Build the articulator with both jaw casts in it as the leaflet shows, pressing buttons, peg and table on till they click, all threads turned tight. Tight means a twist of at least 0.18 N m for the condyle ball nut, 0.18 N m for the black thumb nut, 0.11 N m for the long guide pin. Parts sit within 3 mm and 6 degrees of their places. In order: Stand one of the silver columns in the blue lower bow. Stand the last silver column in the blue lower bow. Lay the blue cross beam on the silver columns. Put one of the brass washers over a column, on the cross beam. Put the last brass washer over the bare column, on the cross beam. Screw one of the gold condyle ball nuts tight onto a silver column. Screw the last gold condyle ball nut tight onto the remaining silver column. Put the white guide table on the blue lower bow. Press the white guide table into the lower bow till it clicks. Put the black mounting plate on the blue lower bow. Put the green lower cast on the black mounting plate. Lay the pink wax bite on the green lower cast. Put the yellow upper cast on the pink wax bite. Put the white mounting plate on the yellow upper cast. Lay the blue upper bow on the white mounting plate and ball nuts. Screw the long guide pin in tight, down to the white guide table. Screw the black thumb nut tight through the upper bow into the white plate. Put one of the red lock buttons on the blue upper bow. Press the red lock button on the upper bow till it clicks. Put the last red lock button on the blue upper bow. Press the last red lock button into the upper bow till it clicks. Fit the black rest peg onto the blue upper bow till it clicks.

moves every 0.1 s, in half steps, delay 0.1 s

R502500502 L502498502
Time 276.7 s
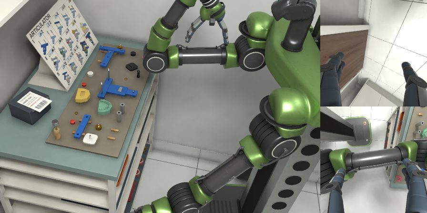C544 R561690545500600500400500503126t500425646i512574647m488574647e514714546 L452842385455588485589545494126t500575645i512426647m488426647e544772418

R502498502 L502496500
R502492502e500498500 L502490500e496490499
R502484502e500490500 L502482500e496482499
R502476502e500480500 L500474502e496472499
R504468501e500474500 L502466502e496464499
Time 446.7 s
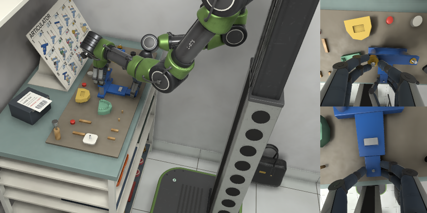C544 R493771556480598504521500598028t500477645i512522646m488522645e591693569 L459752551500600500531500595015t500518644i512483646m488489645e523686483

L502498498500560500500
L500498498500588500500i500511496
Ri500481493 L502500498500618500500
L502498498500642500500
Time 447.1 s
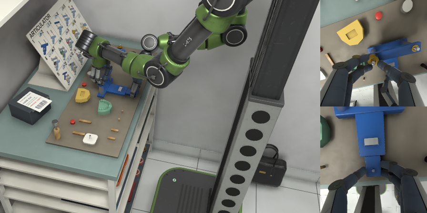C544 R493771556480598504521500598028t500477645i512522646m488522645e591693569 L459752550500600500560500580012t500517644i512482646m488492645e518684487

L502498498500642498500t500495498i500509497
L502496500500608498500t500499499i500504499
L504496501497556496500t500501500i500501500m500499500
L504496501498480498500t500503500i500498500m500498500
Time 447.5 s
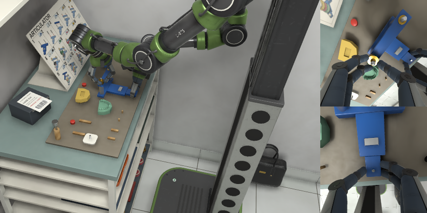C544 R493771556480598504521500598028t500477645i512522646m488522645e591693569 L459753550500600500598500520013t500517644i512481646m488492645e509675495

L504498501498416500500m500497500
L502498500498372502500m500498500
L502498500500352500500t500499500
L502498500502346500500i500501500
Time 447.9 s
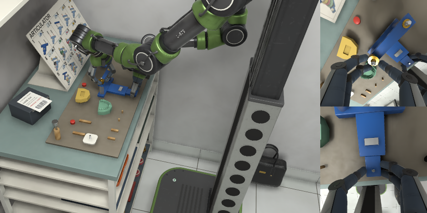C544 R493771556480598504521500598028t500477645i512522646m488522645e591693569 L459752550499600499589501545018t500520644i512479646m488489645e511678492

L500498500502344500500
L500498498502344502500t500497500
L498496498502344502500
L498496498503350504500t500495499
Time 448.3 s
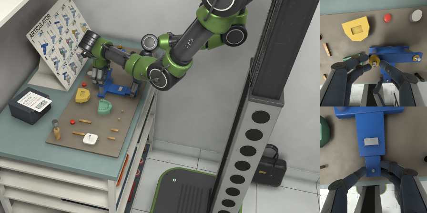C544 R493771556480598504521500598028t500477645i512522646m488522645e591693569 L459753551501600498525502597019t500521645i512480646m488489645e523686484

L500498500503358504500t500500501i500502500m500497501
L498498500503392504500t500499500i500501500m500499501
L500498500503432504500t500495498i500504499m500504499
L500498502502498502500t500491497i500506498m500509497
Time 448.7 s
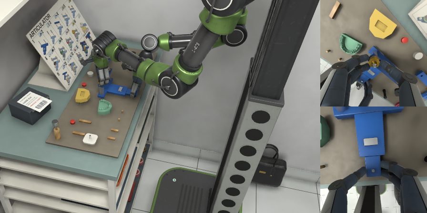C544 R493771556480598504521500598028t500477645i512522646m488522645e591693569 L458752550501600498450502587021t500522646i512481646m488485646e532690480

L502498500500558500500t500493498i500504499m500507498
L504500499500606500500t500496499m500505498
L504498499500636500500t500496499m500506498
L502498500502634502500t500494498i500502499
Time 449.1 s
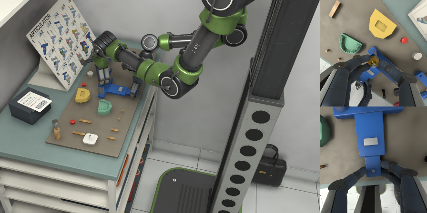C544 R493771556480598504521500598028t500477645i512522646m488522645e591693569 L458752550501600498463502593017t500520645i512484645m488486646e531689480

L500496500504610499500t500493498i500504499
L500496502504582499500t500492498i500506498
L502496502504566499500i500507498m500505499
L502496500502558500500t500492497
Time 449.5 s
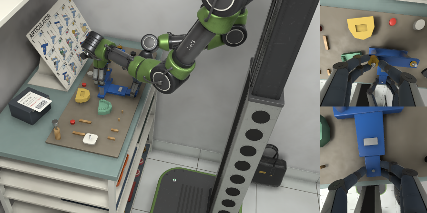C544 R493771556480598504521500598028t500477645i512522646m488522645e591693569 L459753550500600499525501597015t500519645i512483646m488488646e524687483

L502496500502556500500
L500498500500572500500t500491497i500510497m500504499
L500498500500602500500
L500498500500630500500
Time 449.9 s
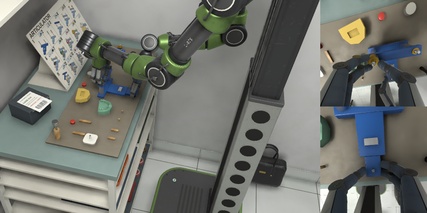C544 R493771556480598504521500598028t500477645i512522646m488522645e591693569 L459753550499600500554501584013t500517644i512483646m488492645e519684486

L500498500500648498500i500511496m500499500
L502496500500632498500t500496499i500507498m500498501
L502494502501594496500t500501500i500501500
L504494501499526496500t500502500i500499500m500498500
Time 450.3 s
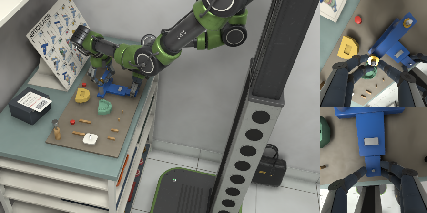C544 R493771556480598504521500598028t500477645i512522646m488522645e591693569 L458753550498600500596502529012t500517644i512482646m488493645e510677494

L504496501500452498500t500503500i500498500m500497500
L504496501500396500500
L502496502500362500500
L504496501502350500500i500501500m500499500
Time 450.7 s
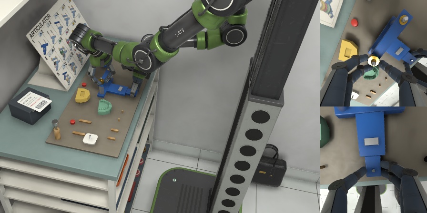C544 R493771556480598504521500598028t500477645i512522646m488522645e591693569 L458753550499600499594502535017t500520644i512480647m488491645e510677494

L502496500502344500500m500499500
L502498500504344499500
L502498500502342500500
L500498500504346501500m500501499
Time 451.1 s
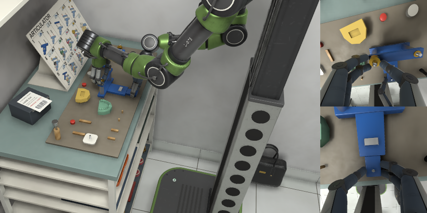C544 R493771556480598504521500598028t500477645i512522646m488522645e591693569 L458753550499600498537502593021t500523645i512481647m488488645e522685485

L500498500502352502500t500497499
L500496502505370503500t500501500i500501500m500498501
L498496502505408503500t500496499i500504499m500502500
L500496502505458503500t500493498i500507498m500507498
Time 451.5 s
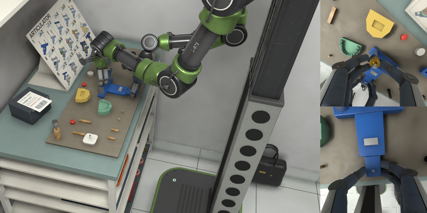C544 R493771556480598504521500598028t500477645i512522646m488522645e591693569 L458753550501600498452502587022t500523645i512481647m488486646e532690479

L502498502502524502500t500492498m500507498
L502500500500578500500t500498500i500501500m500505499
L504500499498620500500t500498500i500500501m500505499
L504500499500642500500t500496499i500501500m500506498
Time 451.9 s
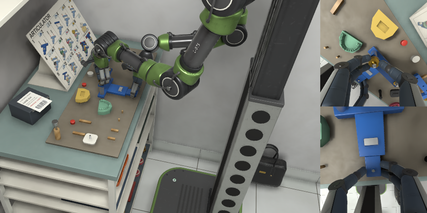C544 R493771556480598504521500598028t500477645i512522646m488522645e591693569 L458752550500600499455501589017t500520644i512486645m488486646e532690479

L504498499502654500500t500494498i500503499
L502496502504658497500t500493498i500504498
L502496502504660497500t500492498i500505498
L502496502504660497500t500491497i500506497m500504499
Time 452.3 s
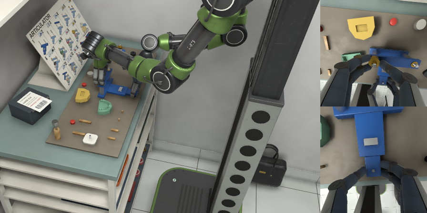C544 R493771556480598504521500598028t500477645i512522646m488522645e591693569 L459753550499600498531503595016t500521645i512485646m488489645e523686484

L502496502504660497500i500508497m500501500
L502494502501654496500t500494498m500501500
L502494502501620496500t500498500i500505499m500499501
Lt500501500i500501500m500499500
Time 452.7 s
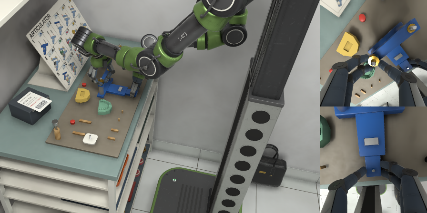C544 R493771556480598504521500598028t500477645i512522646m488522645e591693569 L458753550498600500592502539014t500518644i512482646m488492645e511678493

L507494503500496498500t500503500i500499500m500497500
L505496503500426498500t500503500
L504496501500378500500
L502496500502354500500t500499501
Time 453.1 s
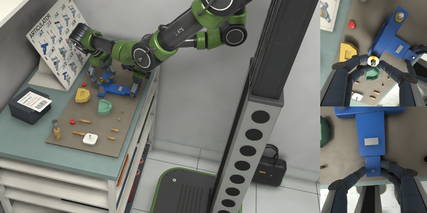C544 R493771556480598504521500598028t500477645i512522646m488522645e591693569 L458753550499600500597501525017t500520644i512481647m488490645e509676495

L504496499502348500500t500497500m500499500
L502498500502344500500
L502498500502344500500t500496499
L500498500502344500500m500501499
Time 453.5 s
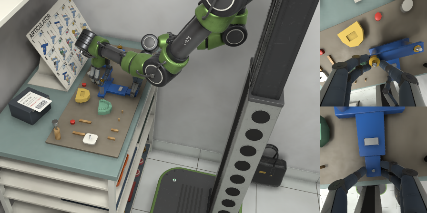C544 R493771556480598504521500598028t500477645i512522646m488522645e591693569 L458753550499600498549502587019t500521645i512481646m488488645e520684486

L498496498504348501500t500495499
L500498498504354501500t500499500m500497501
L500496500505384503500i500501500m500499501
L500498502503422504500t500495498i500504499m500503499
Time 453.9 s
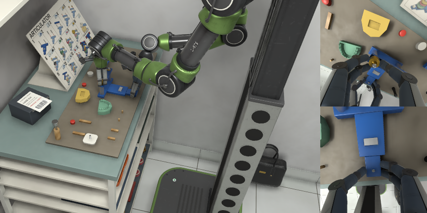C544 R493771556480598504521500598028t500477645i512522646m488522645e591693569 L458753550501600498468502595020t500521645i512481646m488486646e530689480

L500498502t500491497i500507498m500509497
L500498502500482502500t500494498i500504498m500508497
Lt500498500i500501500m500506499
Lt500498500i500501500m500506498
